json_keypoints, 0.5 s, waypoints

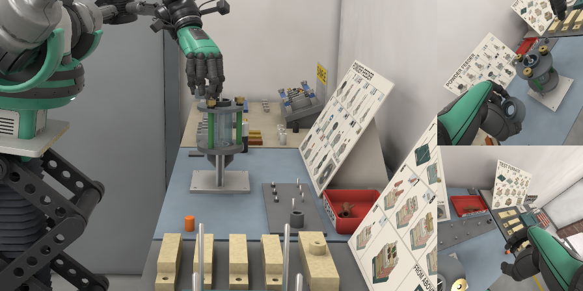R 428 -110 250, -2 1 -100, 50 -87 -2, 26, tips 15 27 125, 24 67 126, 6 67 126, -10 40 66, -22 40 59. L 418 157 205, 2 1 -100, -91 42 -1, 33, tips 15 -16 124, 15 -81 125, 6 -45 63, -10 -43 56, -22 -42 51. Base. Camera 455 -1383 475, 0 97 -26, 100 0 1
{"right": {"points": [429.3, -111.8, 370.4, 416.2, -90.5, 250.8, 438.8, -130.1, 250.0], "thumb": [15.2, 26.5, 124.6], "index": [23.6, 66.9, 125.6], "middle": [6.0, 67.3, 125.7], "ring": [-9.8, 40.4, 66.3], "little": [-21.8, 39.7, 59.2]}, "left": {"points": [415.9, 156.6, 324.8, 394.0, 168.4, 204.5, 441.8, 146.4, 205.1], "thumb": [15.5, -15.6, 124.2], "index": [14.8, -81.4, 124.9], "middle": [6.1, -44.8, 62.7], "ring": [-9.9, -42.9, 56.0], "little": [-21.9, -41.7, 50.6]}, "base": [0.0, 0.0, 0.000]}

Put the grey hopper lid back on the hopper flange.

{"right": {"points": [419.9, -177.9, 324.8, 400.7, -162.9, 205.1, 435.8, -191.9, 204.5], "thumb": [15.2, 26.3, 124.6], "index": [24.0, 67.5, 125.4], "middle": [6.1, 67.9, 125.9], "ring": [-9.8, 39.9, 66.0], "little": [-20.8, 38.7, 59.2]}, "left": {"points": [445.1, 58.3, 381.2, 430.6, 68.4, 261.0, 463.4, 50.4, 261.4], "thumb": [19.3, -59.7, 109.1], "index": [21.6, -30.9, 105.3], "middle": [6.1, -44.9, 62.6], "ring": [-10.1, -42.3, 55.8], "little": [-21.5, -41.7, 50.5]}, "base": [-0.1, 0.2, 0.000]}
